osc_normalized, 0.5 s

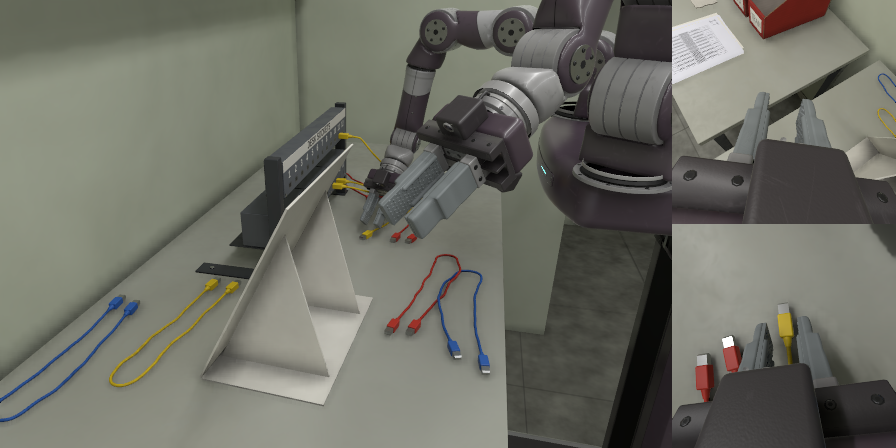R 490 -169 38, 24 66 -72, 94 -35 -1, 27. L 320 526 364, 55 64 -53, 76 -65 -1, 29. Base. Camera 263 987 563, 24 -88 -41, -97 -26 -1

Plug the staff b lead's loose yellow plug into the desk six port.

[0.013, 0.030, -0.120, 0.004, 0.007, -0.001, 0.43, -0.002, 0.000, 0.001, 0.000, 0.000, 0.000, 0.39, 0.000, 0.000, 0.000]
